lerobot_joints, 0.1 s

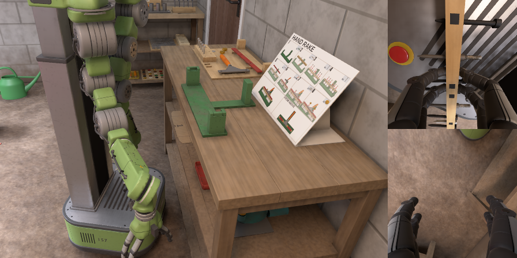R joints 55 -17 59 48 145 110 41, 307 -521 560, 0 0 -100, 67 74 0, 126, tips 18 -74 147, 18 74 147, -18 74 147, -18 -74 147. L joints 82 -44 7 59 -10 -28 -22, 36 100 285, -12 1 -99, -79 -61 9, 14, tips 19 15 145, 18 -16 145, -18 -16 145, -18 15 145. Torso joints 522. Base. Camera 495 -1123 1399, -8 84 -54, 99 12 4
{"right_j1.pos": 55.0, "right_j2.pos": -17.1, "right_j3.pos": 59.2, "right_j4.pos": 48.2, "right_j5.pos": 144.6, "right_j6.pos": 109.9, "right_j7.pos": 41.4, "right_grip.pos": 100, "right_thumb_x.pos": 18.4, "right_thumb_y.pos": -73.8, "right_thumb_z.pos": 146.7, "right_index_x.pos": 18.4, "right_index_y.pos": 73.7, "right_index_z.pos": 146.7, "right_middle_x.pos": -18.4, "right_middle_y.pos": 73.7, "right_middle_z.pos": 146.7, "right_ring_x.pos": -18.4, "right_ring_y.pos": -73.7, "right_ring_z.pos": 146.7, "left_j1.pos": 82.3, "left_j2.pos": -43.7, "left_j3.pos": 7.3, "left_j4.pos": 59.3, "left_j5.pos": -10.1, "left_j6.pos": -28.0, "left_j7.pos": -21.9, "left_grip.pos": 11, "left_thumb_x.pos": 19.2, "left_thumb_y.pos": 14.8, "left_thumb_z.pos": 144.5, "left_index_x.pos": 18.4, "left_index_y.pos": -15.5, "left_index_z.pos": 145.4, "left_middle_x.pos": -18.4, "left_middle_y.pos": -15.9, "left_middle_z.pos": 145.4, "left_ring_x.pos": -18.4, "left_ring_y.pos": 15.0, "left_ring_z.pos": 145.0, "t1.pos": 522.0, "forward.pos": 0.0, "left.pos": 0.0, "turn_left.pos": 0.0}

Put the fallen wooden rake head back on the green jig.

{"right_j1.pos": 55.0, "right_j2.pos": -17.1, "right_j3.pos": 59.2, "right_j4.pos": 48.2, "right_j5.pos": 144.6, "right_j6.pos": 109.9, "right_j7.pos": 41.4, "right_grip.pos": 100, "right_thumb_x.pos": 18.4, "right_thumb_y.pos": -73.8, "right_thumb_z.pos": 146.7, "right_index_x.pos": 18.4, "right_index_y.pos": 73.6, "right_index_z.pos": 146.7, "right_middle_x.pos": -18.4, "right_middle_y.pos": 73.6, "right_middle_z.pos": 146.7, "right_ring_x.pos": -18.4, "right_ring_y.pos": -73.6, "right_ring_z.pos": 146.7, "left_j1.pos": 82.8, "left_j2.pos": -47.5, "left_j3.pos": 10.3, "left_j4.pos": 64.5, "left_j5.pos": -6.6, "left_j6.pos": -32.8, "left_j7.pos": -23.6, "left_grip.pos": 0, "left_thumb_x.pos": 18.8, "left_thumb_y.pos": -15.8, "left_thumb_z.pos": 126.7, "left_index_x.pos": 18.4, "left_index_y.pos": 29.1, "left_index_z.pos": 113.5, "left_middle_x.pos": -18.4, "left_middle_y.pos": 28.1, "left_middle_z.pos": 114.3, "left_ring_x.pos": -18.4, "left_ring_y.pos": -28.5, "left_ring_z.pos": 114.5, "t1.pos": 522.1, "forward.pos": -0.1, "left.pos": 0.1, "turn_left.pos": 0.0}
